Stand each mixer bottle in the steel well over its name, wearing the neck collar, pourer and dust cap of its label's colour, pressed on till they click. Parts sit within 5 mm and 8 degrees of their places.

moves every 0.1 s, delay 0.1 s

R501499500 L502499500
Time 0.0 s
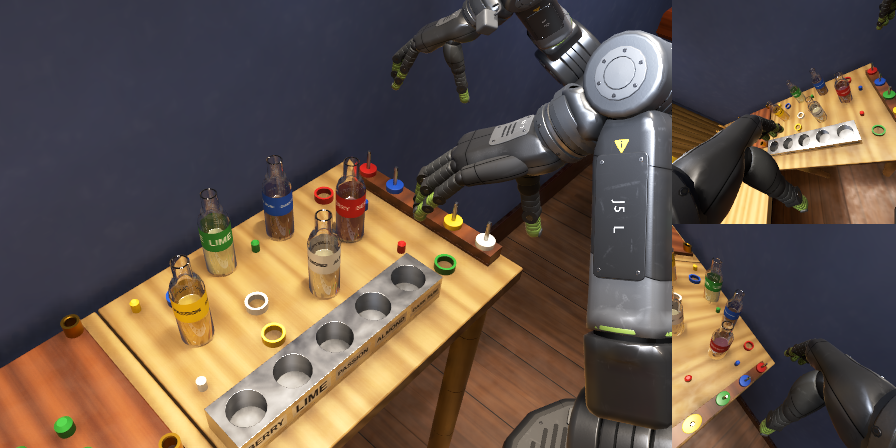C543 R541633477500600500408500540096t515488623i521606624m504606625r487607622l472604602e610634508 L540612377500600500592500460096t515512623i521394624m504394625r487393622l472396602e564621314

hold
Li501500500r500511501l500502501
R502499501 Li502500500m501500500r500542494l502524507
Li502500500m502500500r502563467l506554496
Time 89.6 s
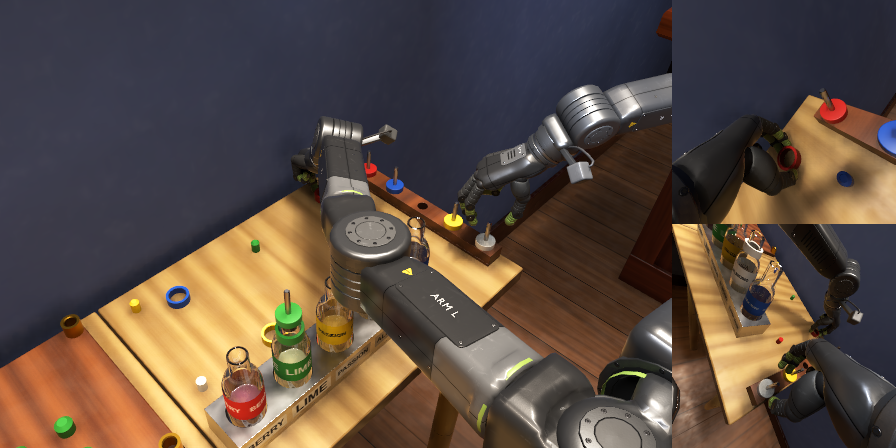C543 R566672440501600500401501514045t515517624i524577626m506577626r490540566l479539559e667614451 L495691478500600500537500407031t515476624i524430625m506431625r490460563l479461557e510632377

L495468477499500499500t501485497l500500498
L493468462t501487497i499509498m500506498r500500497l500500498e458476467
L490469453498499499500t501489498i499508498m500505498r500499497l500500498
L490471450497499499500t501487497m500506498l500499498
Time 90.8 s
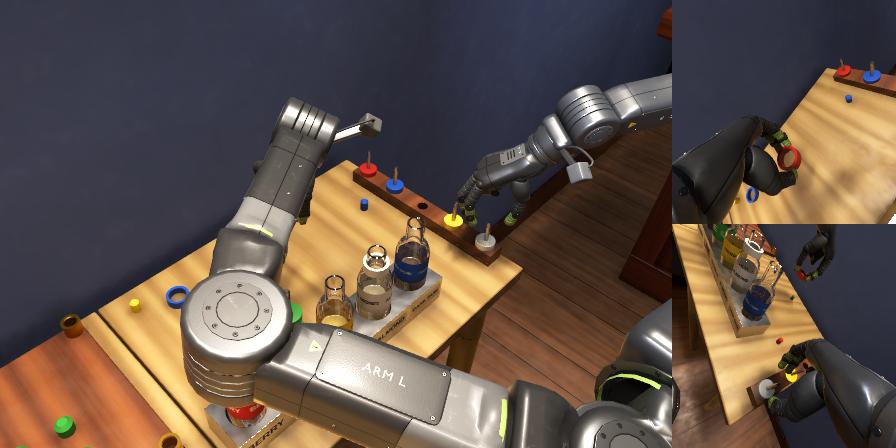C543 R566672439501600500401501514045t515517624i524577626m506577626r490540566l479539559e667615451 L484657427504600492541491409030t515477624i524431626m506432625r490458557l478459551e477611328

L490480448497499498500
L489482447497499498500
L490484446496499498500
L490486446e501501455
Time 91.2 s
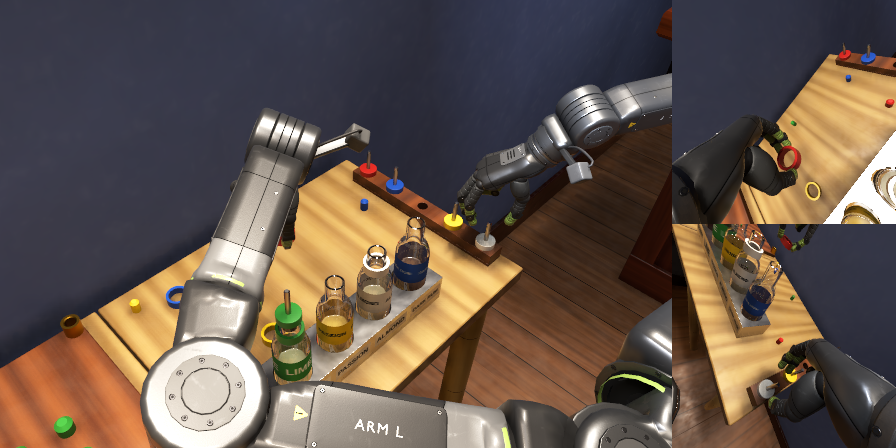C543 R566672439501600500401501514045t515517624i524577626m506577626r490540566l479539559e667615451 L480650405505599488542487410030t515477624i524431626m506432625r489457556l478458551e474611309

L490488446497499498500e504501454
L490489445497499498500
L490491445496499498500
L490490445
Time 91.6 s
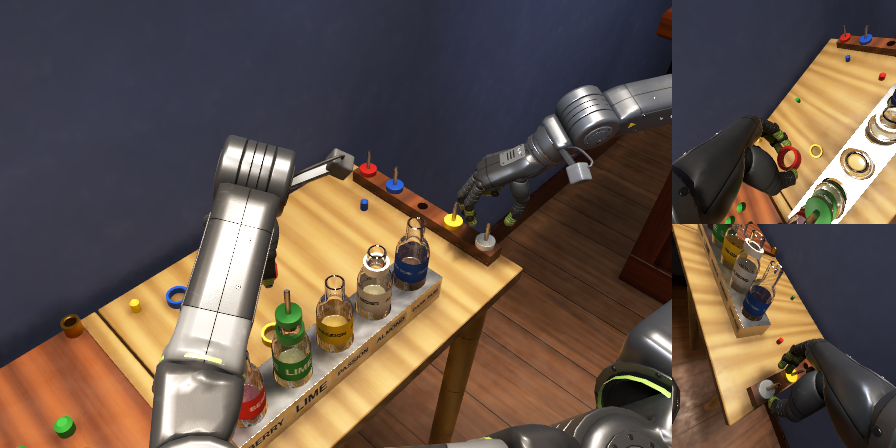C543 R566672439501600500401501514045t515517624i524577626m506577626r490540566l479539559e667615451 L475645382508599485543483411030t515477624i524431626m506432625r489457556l478458551e476614290

L490492448498500499500
L491495452498500499500
L494502466
L497508482t500486497i499509498
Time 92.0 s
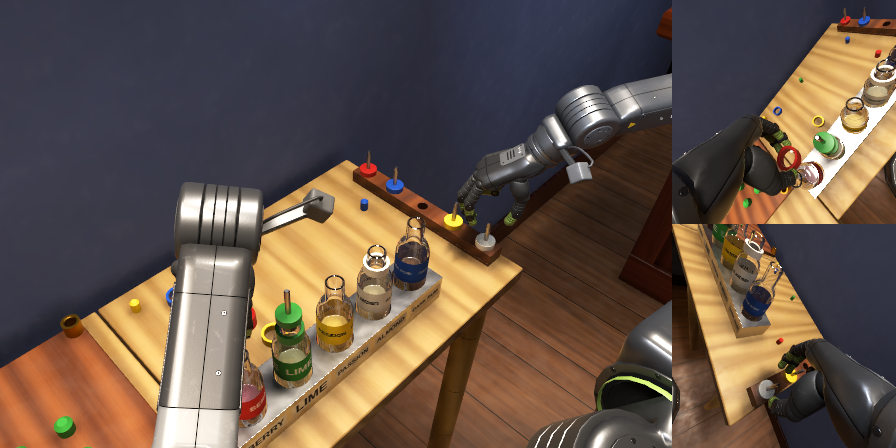C543 R566671439501600500401501514045t515517624i524577626m506577626r490540566l479539559e667615451 L471643362509598483543480412030t515477624i524431626m506432625r489457556l478458551e481619275

R501500501 L499507493t500488498i499508498m500505499
L501503498498500500500t500489498m500504499
Li499507498
hold
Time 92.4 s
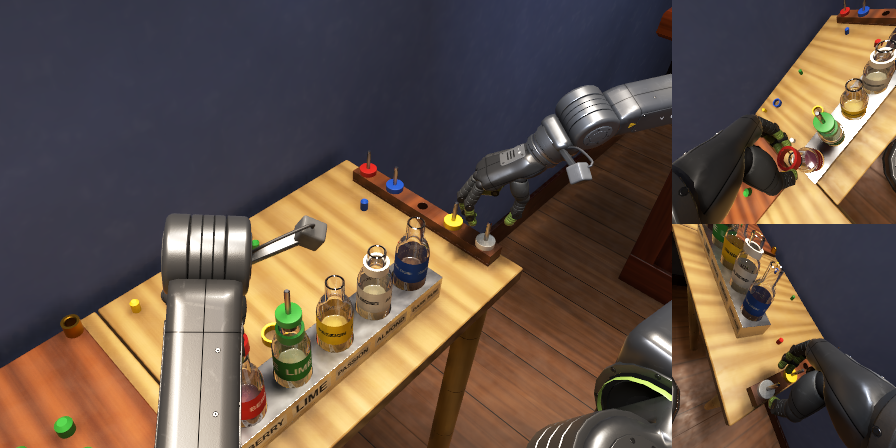C543 R566672439501600500401501514045t515517624i524577626m506577626r490540566l479539559e667615451 L470646359509598481543479412031t514477624i524431625m506432625r489457556l478458551e482620273

hold
hold
hold
L502499502
hold
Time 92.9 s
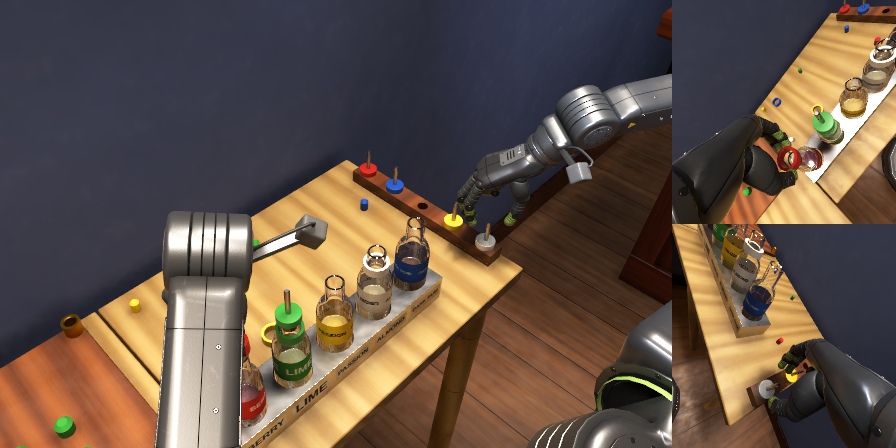C543 R566672439501600500401501514045t515517624i524577626m506577626r490540566l479539559e667615451 L470646359509598481543479412031t514477624i524431625m506431625r489457556l478458551e482620274

hold
hold
hold
L502501500501500500500
L502503501
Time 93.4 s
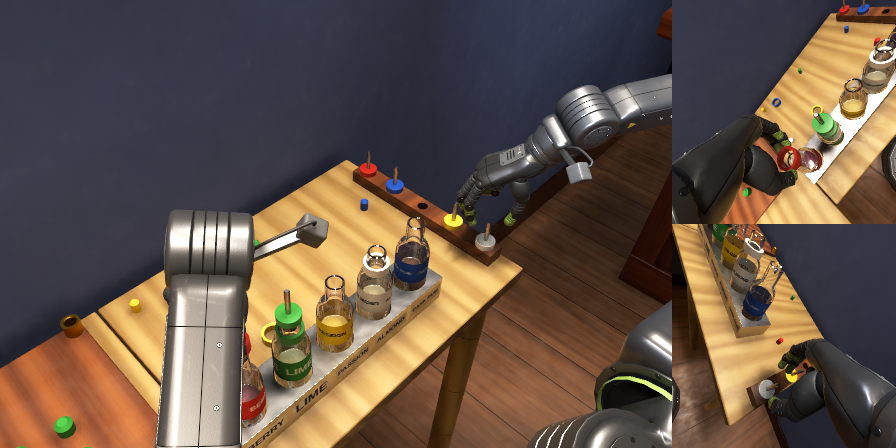C543 R566672439501600500401501514045t515517624i524577626m506577626r490540566l479539559e667615451 L470646359509598481543479412031t514477624i524431625m506431625r489457556l478458551e482620273

L502504500
L502504499
L502503498
L503502497501499500500
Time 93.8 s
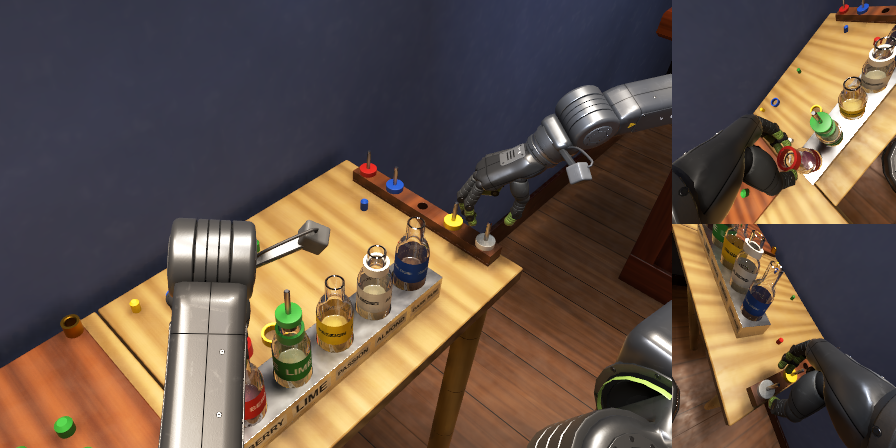C543 R566672439501600500401501514045t515517624i524577626m506577626r490540566l479539559e667615451 L471648359510598482543479412031t514477624i524431625m506431625r489457556l478458551e482621272

L503502498503500501500
L502503498505500502500
L501503499506500504500t502488498
L502504499508500504500
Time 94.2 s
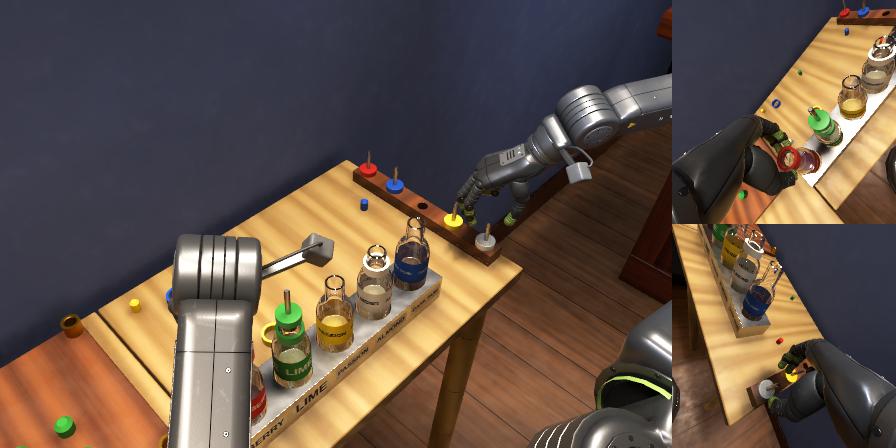C543 R566672439501600500401501514045t515517624i524577626m506577626r490540566l479539559e667615451 L471650358507599488544486411031t514477624i524431625m506431625r489457556l478458551e484623268

L502504499508500504500
L502504498508500504500
L502504499506500503500
L502504499504500502500
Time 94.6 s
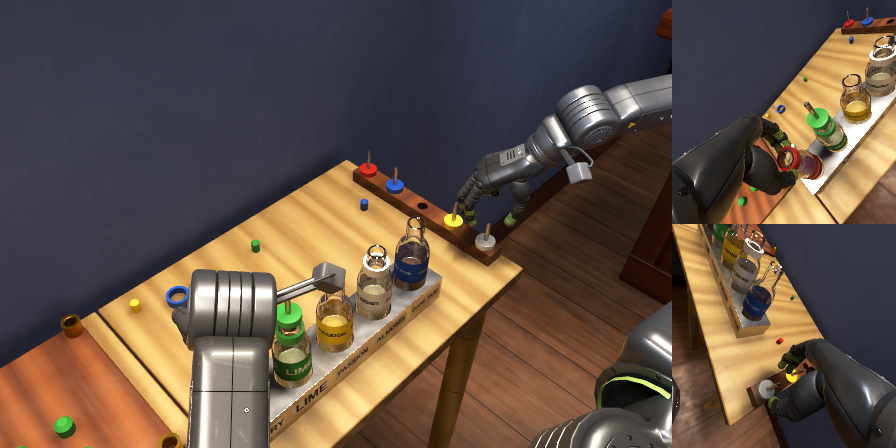C543 R566672439501600500401501514045t515517624i524577626m506577626r490540566l479539559e667615451 L471652358502600498544498410031t514477624i524431625m506431625r489457556l478458551e488626262

L501504500
L501504500
L501504501
L501504501
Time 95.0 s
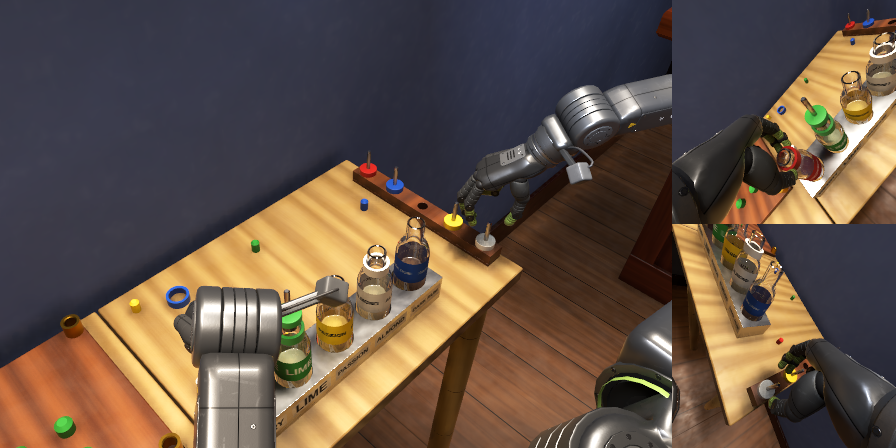C543 R566672439501600500401501514045t515517624i524577626m506577626r490540566l479539559e667615451 L471654358501600500544500410031t515477624i524431625m506431625r489457556l478458551e489626261

L501505500
L501505500
L501504500
L501503501
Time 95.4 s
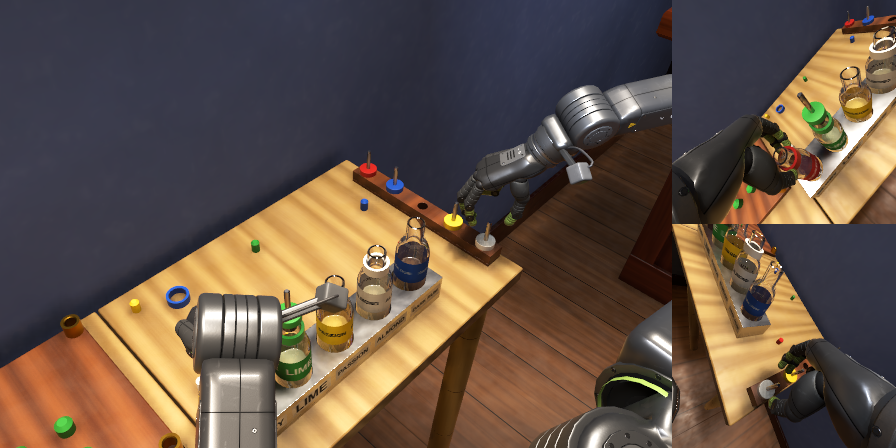C543 R566672439501600500401501514045t515517624i524577626m506577626r490540566l479539559e667615451 L471657358501600500544500410031t515477624i524431625m506432625r489457556l478458551e489627261

hold
L501501500t502487497m500505499
L501501500t502485497i499508499
Lt502484496i499509498m500506498
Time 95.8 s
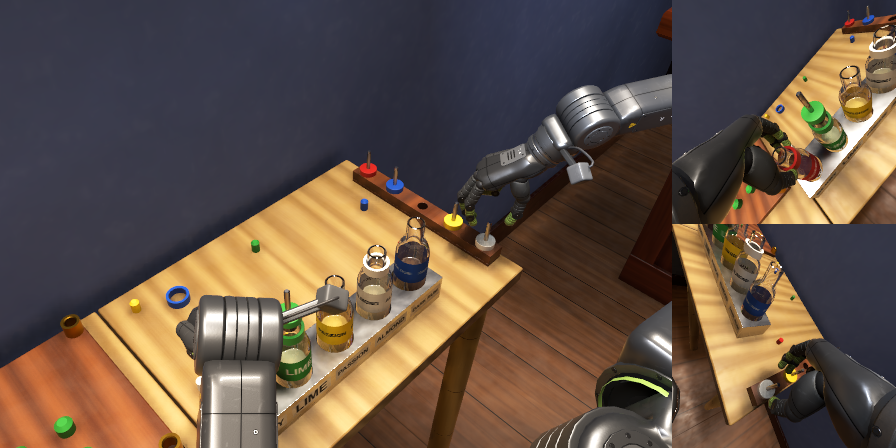C543 R566672439501600500401501514045t515517624i524577626m506577626r490540566l479539559e667615451 L471657358501600500544500410031t515477624i524431625m506432625r489457556l478458551e489627260

Lt501489498i500506499m500504499
L501500500t500498500i500501500m500501500
L501499500t500501500i500499500m500499500
Lt500502500i499498500m500498500
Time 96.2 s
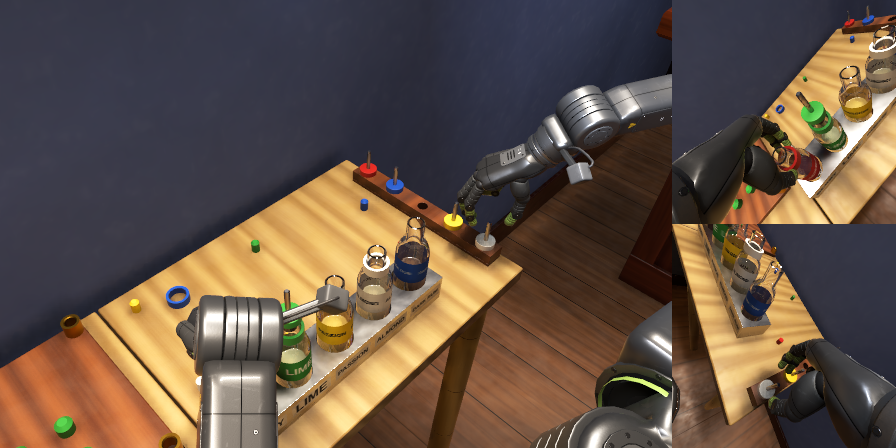C543 R566672439501600500401501514045t515517624i524577626m506577626r490540566l479539559e667615451 L471657358501600500544500410033t514478625i524430626m506431625r489457556l478458551e489627260

L501496500t500502500i500498500m500498500
L501484500t500502500i500497500m500497500
L501470502500498501500t500506500i500494500m500493500r500501502l500501501
L500461508500495501500i500494500m500493500r501503503l500500503
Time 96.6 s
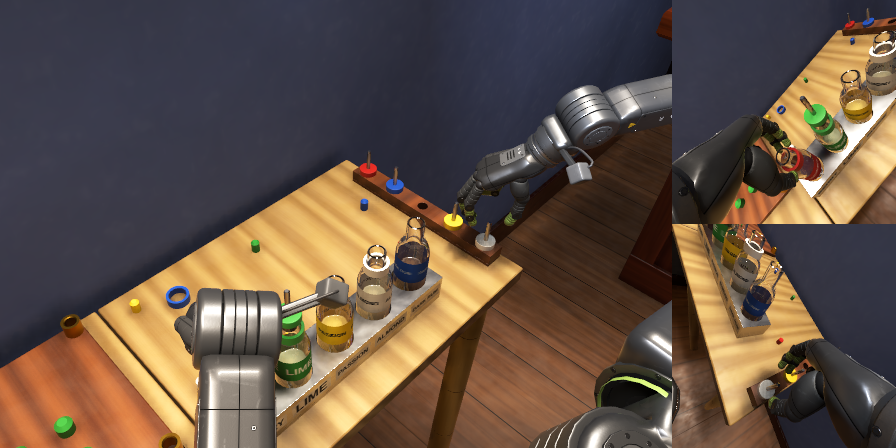C543 R566672439501600500401501514045t515517624i524577626m506577626r490540566l479539559e667615451 L471651358501600500545500411040t514481625i524426626m506427625r489458556l478459551e488626262

L500462517500491500500t501504500i500495500r500502506l500501503
L499477531500486500500r500501504l501502505
L497493542500483500500m500499500r500500503l501502504e480479542
L497507546500481500500r500500502l500500503e482478545
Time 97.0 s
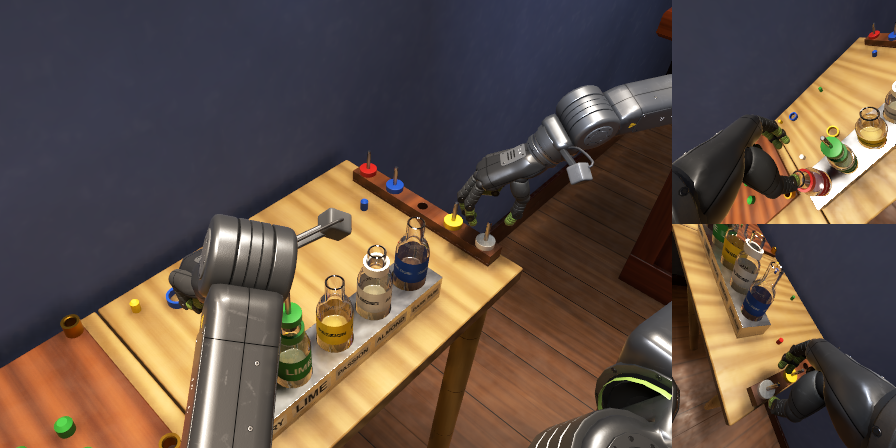C543 R566672439501600500401501514045t515517624i524577626m506577626r490540566l479539559e667615451 L470641369501600500561500421049t515485625i524421626m506422625r490460562l478461557e481619276

L497513544500481501500r500500502l501500502e484484545
L498517540500480501500r500500502e487489546
L498517537500481501500r500500502l501500501
L498518535500481501500r500500502l500500501
